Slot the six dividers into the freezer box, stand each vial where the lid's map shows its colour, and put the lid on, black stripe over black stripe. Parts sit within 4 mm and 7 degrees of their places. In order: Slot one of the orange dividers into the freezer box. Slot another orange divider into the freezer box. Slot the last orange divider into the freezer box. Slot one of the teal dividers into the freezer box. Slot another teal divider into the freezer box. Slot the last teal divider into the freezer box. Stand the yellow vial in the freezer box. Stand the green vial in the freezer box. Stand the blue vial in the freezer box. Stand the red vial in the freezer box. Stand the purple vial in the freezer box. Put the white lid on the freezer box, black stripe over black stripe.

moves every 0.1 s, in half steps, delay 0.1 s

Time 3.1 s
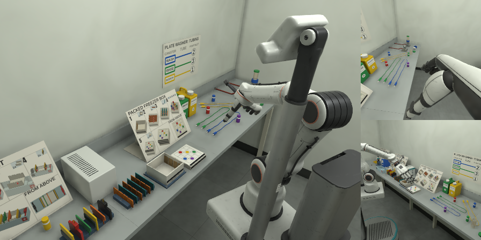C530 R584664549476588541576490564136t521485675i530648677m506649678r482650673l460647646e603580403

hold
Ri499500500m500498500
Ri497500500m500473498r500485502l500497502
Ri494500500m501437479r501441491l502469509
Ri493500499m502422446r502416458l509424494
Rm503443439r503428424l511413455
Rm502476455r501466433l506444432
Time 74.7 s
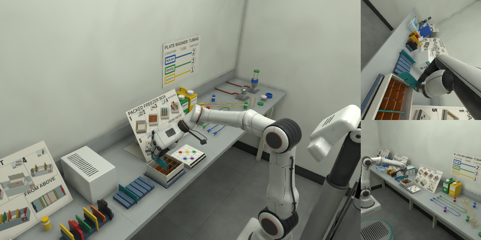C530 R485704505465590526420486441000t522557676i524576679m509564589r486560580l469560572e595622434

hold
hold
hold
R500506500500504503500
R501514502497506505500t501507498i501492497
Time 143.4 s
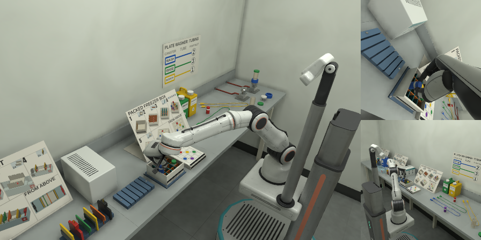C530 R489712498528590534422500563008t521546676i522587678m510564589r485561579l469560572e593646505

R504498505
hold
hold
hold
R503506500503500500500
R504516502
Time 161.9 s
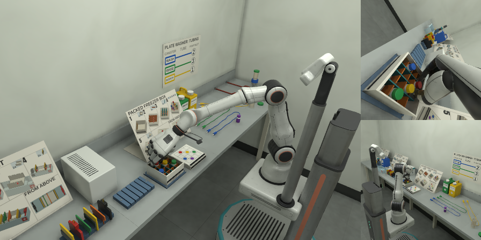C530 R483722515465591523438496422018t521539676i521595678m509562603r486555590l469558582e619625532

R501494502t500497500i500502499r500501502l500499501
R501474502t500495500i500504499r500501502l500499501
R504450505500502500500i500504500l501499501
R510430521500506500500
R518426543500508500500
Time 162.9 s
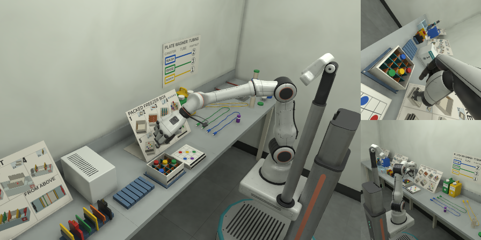C530 R491705534467591526431495428025t521534676i522599678m509562606r486557594l470555585e632621535

R552502598503512497500
R556502597502512496500
R558500595500510497500
R560500596502510496500
R562502592502512496500
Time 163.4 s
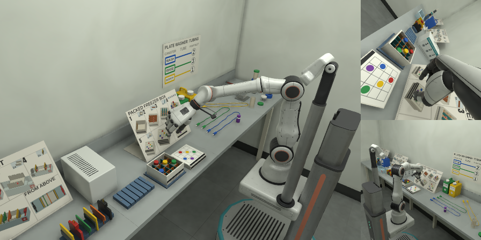C530 R505704561470591529424495435025t521534676i522599678m509562606r486557594l470555585e642620536

R565500592502512496500
R567500590502512496500
R570502588502512496500
R570502585502512496500
R571500584500512497500
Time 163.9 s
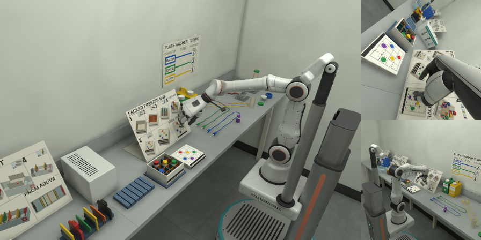C530 R523705585474591532418496443025t521534676i522599678m509562606r486557594l470555585e649620534

R574502584500512497500
R577500581502512496500
R579500577502512496500
R582502575502512496500
R582502572502512496500
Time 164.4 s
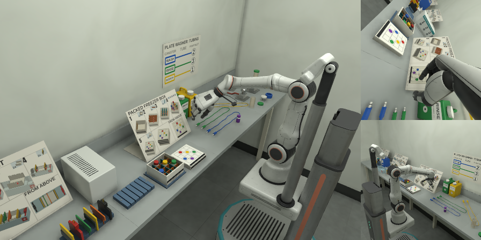C530 R543704607478591534412496452025t521534676i522599678m509562606r486557594l470555585e651620531

R584502571502512496500
R587502571500512494500
R588500567499512496500
R591500564500512497500
R592502558502512496500
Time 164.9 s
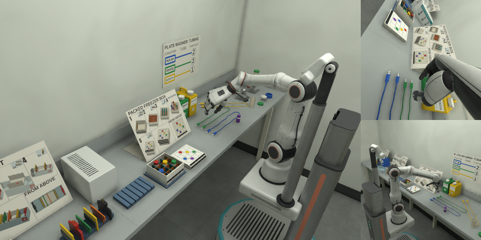C530 R566704626482592535408497461025t521534676i522599678m509562606r486557594l470555585e651620530

R592502556500512494500
R596502555499512496500
R598502553499512496500
R598502548500512494500
R599504545500512494500
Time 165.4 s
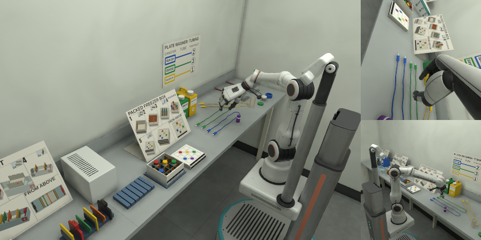C530 R592705641486592537404497471025t521534676i522599678m509562606r486557594l470555585e649620533

R593516539499510496500
R580526532500508497500
R554538520500508497500
R528542508
R510528502502504496500
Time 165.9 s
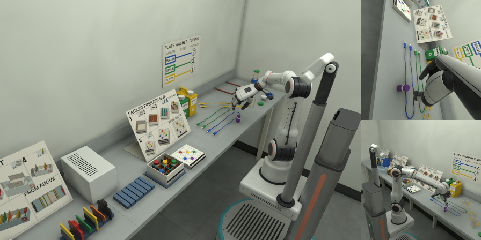C530 R614710650490592537402498479025t521534676i522599678m509562606r486557594l470555585e649620538

hold
hold
hold
hold
hold
R499500498
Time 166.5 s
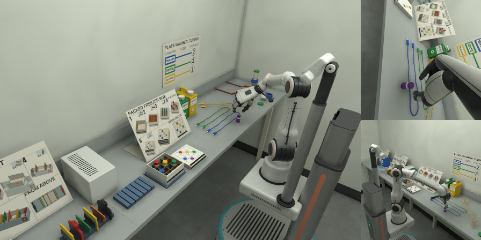C530 R616713650493592538402500481025t521534676i522599678m509562606r486557594l470555585e649620539

hold
R499500498
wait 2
R505512496498498501500
R508526494t500503500i499497500
R506532495t501504500i500497500m500500499l500500499
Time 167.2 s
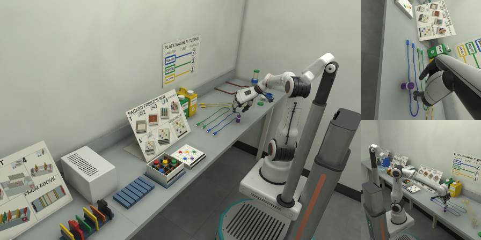C530 R616714650492592538402500480025t521534676i522599678m509562606r486557594l470555585e649620539

R502528496t500502500i500498500m499500500l500501500
R500522497i500498500
R500518500t500504499i500495499m500500499r500501499l500500499
Rt500501500i500497500m500501500r499500500l500499500
hold
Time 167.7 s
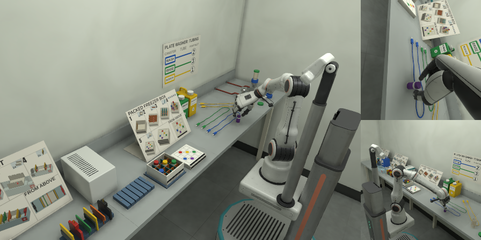C530 R616722649492592537402499480020t521537676i522596678m508561605r486557594l470556585e649620541

Rt500503500i500496499m500500499r500500498l500500499
Rt500503501i500496500m500500501r500501500l501500500
Rt500503500i500496500
Rt500503500i500497500r500500501
Rt500505500i500495500
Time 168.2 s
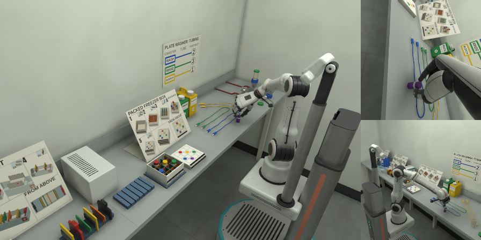C530 R616722649492592537402499480014t522541677i522591678m509562605r486557593l470555584e649620541

hold
Rt500504500i500496500
Rt500501499i500498499
Rt500505498i500495498m500500498r500500498l500501498
Rt501509497i501492497m500499495r500500496l501500496
Rt501510498i501491498r500500496l501501496
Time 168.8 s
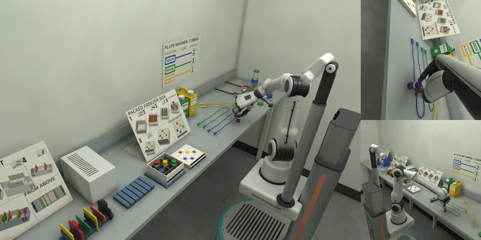C530 R616722649492592537402499480009t522544676i522587678m509562605r486557593l470555584e649620541

Ri501492498m500500495r500500496l501501496
Rm500500495r500500496l501501496
Rr500501496
Rm500500496r500501496l500501497
Rm500500496r500501496l500501497
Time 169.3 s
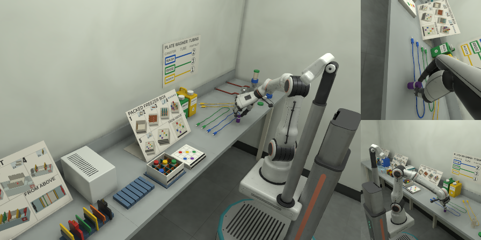C530 R616722649492592537402499480008t522545676i522586678m509562598r486557586l470557578e649620541

R499486498
R499464498499498498500m500500496r499501496l500501497
R492438497500496500500m500500496
R482418494500492500500
R461414486500490500500m500501497r500502499l500501499
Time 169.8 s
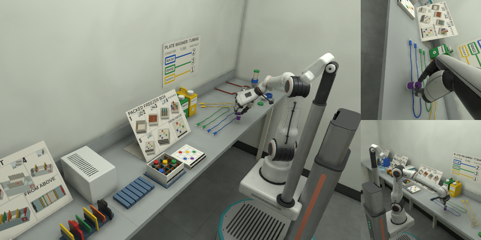C530 R616715649491592537402499479008t522545676i522587678m509562592r486558581l469558573e649620539

R439424478499490498500
R422438470499490498500
R412456462498490501500m500501500r499502499
R407470456500490503500
R406480451500490503500
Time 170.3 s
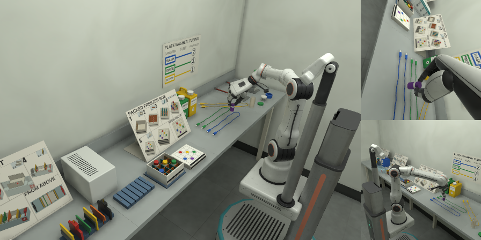C530 R598696642489593536405501470008t522545676i522587678m509563589r486560580l469559573e649620532

R406488446500490503500
R410494440500490503500
R413496438500490503500
R415498434500488503500
R416500432501488504500
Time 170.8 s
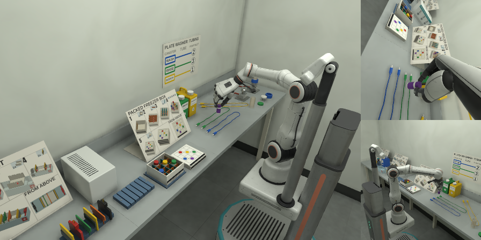C530 R573693627487593535408501462008t522545676i522587678m509564589r485561579l469559572e651620528

R418500428501490504500
R424498426498490504500
R424498423498488504500
R427500420498488504500
R430500418500488503500
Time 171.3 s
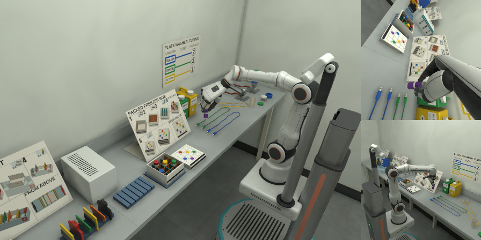C530 R551693608483593534412501453008t522545676i522587678m509564589r485561579l469559572e654620527

R434500417500490503500
R437500414498490504500
R438500411498488504500
R441500409498488504500
R443500409498488504500
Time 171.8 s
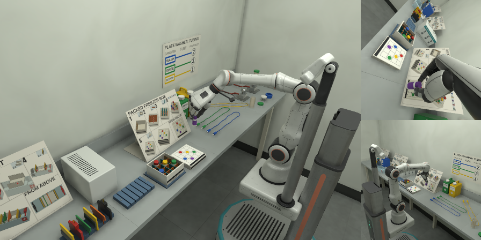C530 R532693585480593532417501445008t522545676i522587678m509564589r485561579l469559572e655620529

R448498408498490504500
R451498405497490503500
R454500403497488503500
R455500401497488503500
R460500400497490503500
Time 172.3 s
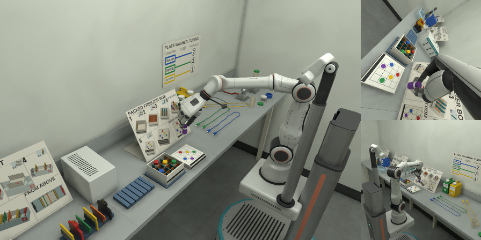C530 R518693559477593530422501437008t522545676i522587678m509564589r485561579l469559572e653620532

R464500402498490504500
R467500399500488503500
R471498398498488501500
R473500397497488503500
R476500394497488503500
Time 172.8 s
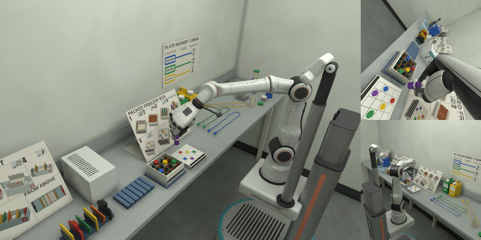C530 R507693532474592528429501430008t522545676i522587678m509564589r485561579l469559572e647620533

R480502396497490503500
R485508400497490503500
R492522410498490501500
R495536433498492501500
R500546466497494503500
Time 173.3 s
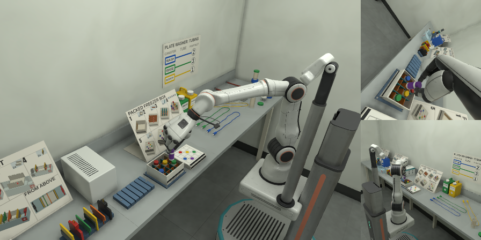C530 R502695504471592526435501424008t522545676i522587678m509564589r485561579l469559572e639620532

R502538487496494501500
R502518499
hold
hold
hold
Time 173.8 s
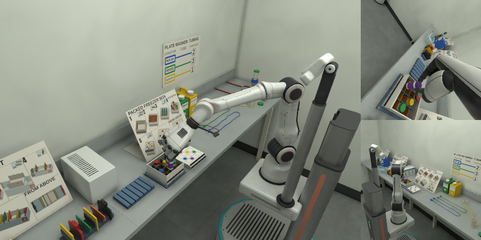C530 R501703499470593523438500422008t522545676i522587678m509564589r485561579l469559572e637621531

hold
hold
R503498503
hold
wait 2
R501502504501500502500
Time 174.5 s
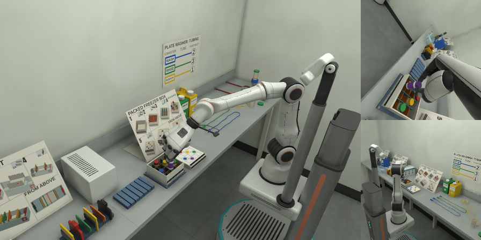C530 R501703500470593523438500422008t522545676i522587678m509564589r485561579l469559572e637621531

R501510507501502502500
R500516506
R501520502
R503520500
R506518498
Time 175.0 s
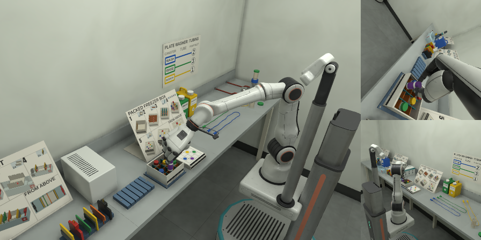C530 R501707500470592524437500422008t522545676i522587678m509564589r485561579l469559572e637621531

R504516499
R503514500
R501512502
R501508502
hold
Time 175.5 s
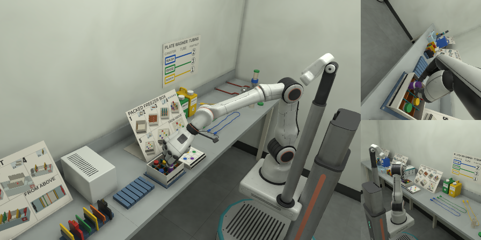C530 R501711500470592524437500422008t522545676i522587678m509564589r485561579l469559572e636621531

Rt500509498
hold
hold
R503510500500498503500
R503520500497498503500
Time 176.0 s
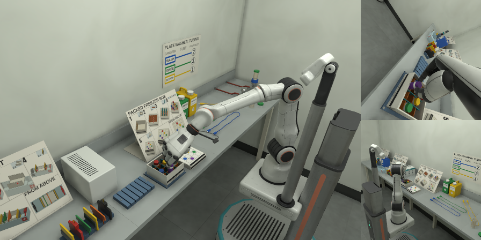C530 R501712500470592524437499422008t521545677i522587678m509564589r485561579l469559572e636621531

R500526503493500495500
R497526505488500486500
R497526505484500482500
R497520505483500480500
R497514505483500480500
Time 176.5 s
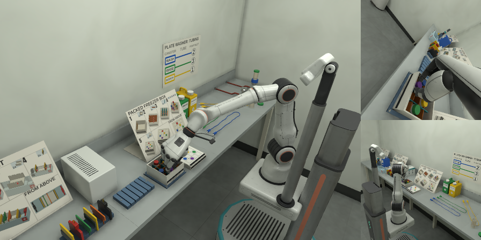C530 R501719500479597515438498422008t521545677i522587678m509564589r485561579l469559572e630622531

R497510505484500482500t501507498i501494498
R498504504491500489500t500502499i500498499
Rt500499500i500501500
Rt500498500i500501500
R503498500500500500500i500502500
